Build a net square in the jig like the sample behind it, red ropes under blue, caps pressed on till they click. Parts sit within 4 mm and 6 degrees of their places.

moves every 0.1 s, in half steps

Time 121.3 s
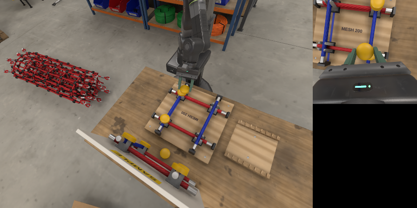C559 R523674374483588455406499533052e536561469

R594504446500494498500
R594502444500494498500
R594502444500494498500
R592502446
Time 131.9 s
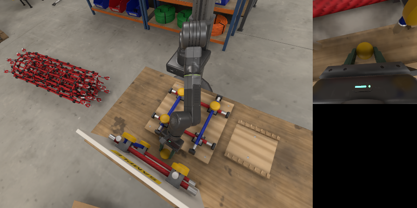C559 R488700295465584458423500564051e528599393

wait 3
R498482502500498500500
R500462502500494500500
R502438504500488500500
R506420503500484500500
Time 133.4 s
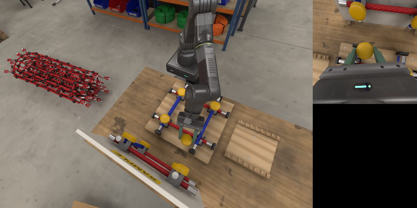C559 R518674305484583447404500530051e539579415

R579504533502478500500
R560512525500484498500
R536524518500488498500
R517530510500490500500
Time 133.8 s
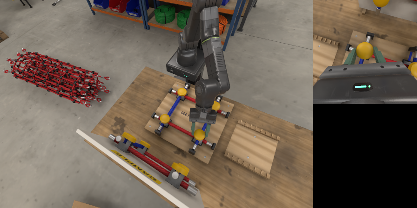C559 R532677310491584446401500517051e543577418

R504524503500492500500
R500512502
R498504502
hold
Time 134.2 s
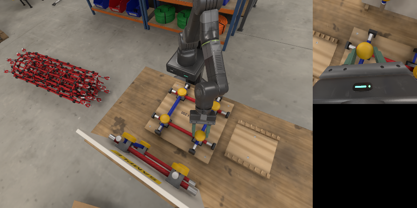C559 R533681311493584446401500513051e543578417

hold
hold
R500502504
R500508504
R500510504
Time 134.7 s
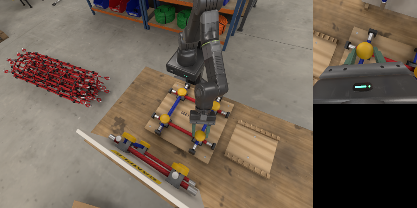C559 R533683311493584446401500513051e543578416

R500508504
R499508504
R498508502
R498510500
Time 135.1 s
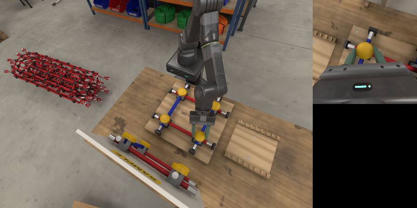C559 R533685311493584446401500513051e543579415

R500512498
R500516496
R499522494
R497526492
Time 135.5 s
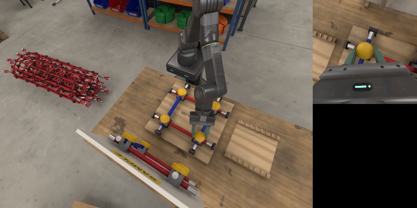C559 R533685311493583445401500513052e543580414

R499530490
hold
R499526494
R500514498
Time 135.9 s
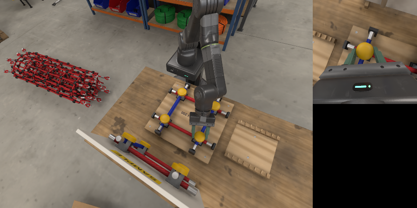C559 R533686310493583445401500513052e543580413

R500504502502500498500
R501494506
R501486508
R501486506
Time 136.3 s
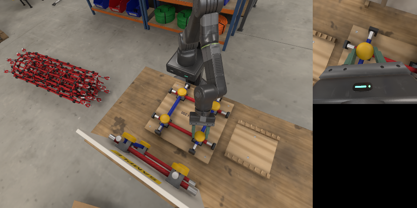C559 R533685311493584446401500513051e543579415

hold
hold
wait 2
R498496502
R496500502
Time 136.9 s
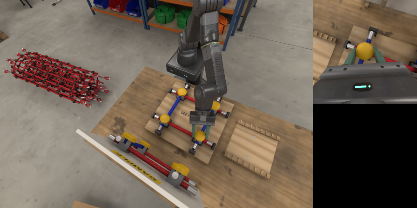C559 R533685311493584446401501513051e543579415

R496502502
R498502502
R500502502
R500502502500500500517
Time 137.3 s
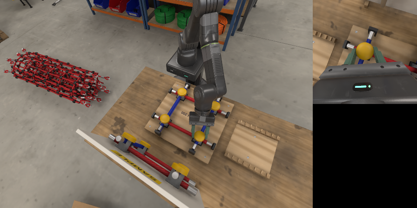C559 R533686311493584446401501513051e543580415

hold
hold
hold
hold
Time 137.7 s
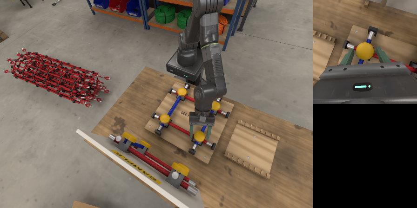C559 R533686311493584446401501513068e543580414

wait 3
R499486506
R499470510
R502452516
R502436520
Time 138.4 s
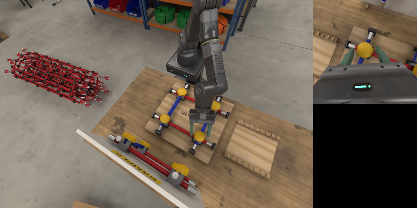C559 R533680312493584446401501513068e543577419

R503422526
R504414530500500500507
R503420528
R501430524
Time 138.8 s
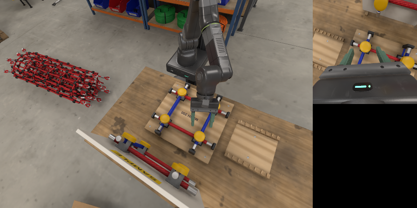C559 R534663318493584446401501513068e542570431

R500448520
R500466514
R501482508
hold
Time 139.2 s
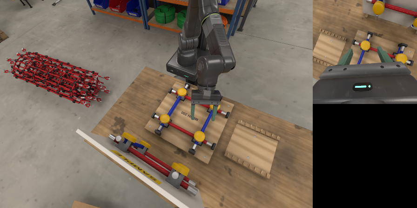C559 R534655321493584446401501513075e541568437

hold
hold
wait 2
R496500500
hold
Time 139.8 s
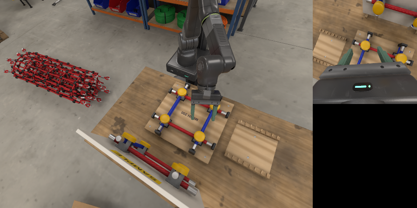C559 R534655320493584446401501513075e541568436

R498500502
hold
hold
hold
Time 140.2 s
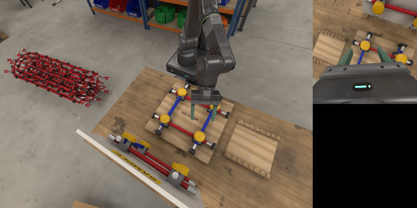C559 R534655321493584446401501513075e541568436

hold
hold
hold
hold
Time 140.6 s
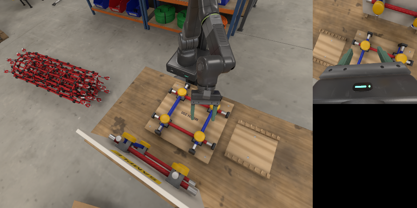C559 R534655321493584446401501513075e541568436

done
